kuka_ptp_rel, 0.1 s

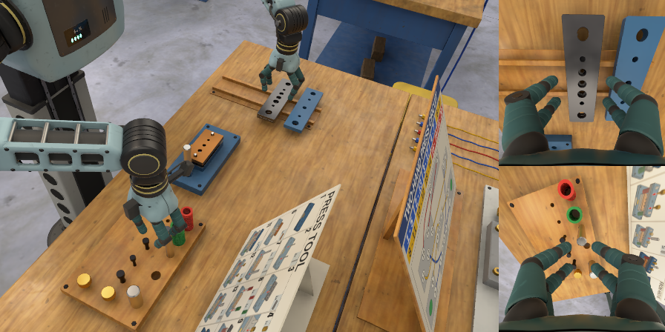R joints 105 59 -110 96 -83 82 -129, 497 -305 142, 0 0 -100, 96 -26 0, 27, tips 19 -22 131, 19 21 131, -19 22 131, -19 -22 131. L joints 96 57 -113 91 -87 72 34, 502 314 65, 0 0 -100, 100 1 0, 67, tips 19 41 131, 19 -41 131, -19 -41 131, -19 41 131. Torso joints 743. Camera 791 -629 803, -24 62 -74, 90 43 7

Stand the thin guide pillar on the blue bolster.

R: PTP_REL {A1 -1.08, A2 -0.13, A3 -0.31, A4 -0.12, A5 -0.62, A6 -1.20, A7 0.09}
R: GRIP(26.9)
L: GRIP(67.2)
